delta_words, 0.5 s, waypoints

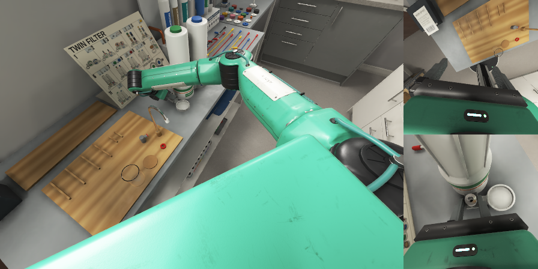R -156 542 593, 43 76 49, 75 0 -66, 33. L -418 196 115, 0 100 0, 90 0 43, 110. Base. Head -25 57. Camera 580, 0 84 55, 100 0 0

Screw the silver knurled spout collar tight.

R right 5 near 3 tipnear 1 ccw 40 L right 1 B500500500 E500500
